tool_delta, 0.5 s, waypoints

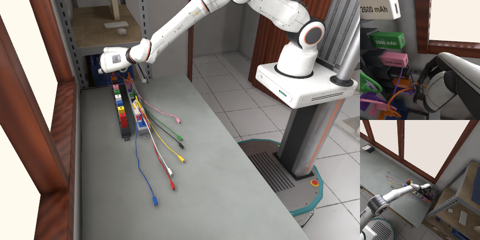R -332 525 1087, -31 58 76, -94 -9 -32, 0, tips 25 54 154, 28 77 157, 9 64 89, -15 61 79, -31 59 72. Base. Camera 651, 0 61 80, 100 0 0

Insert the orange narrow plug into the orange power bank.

R501500502499500501501t502519491i502482489m500500500r500500499l501500500
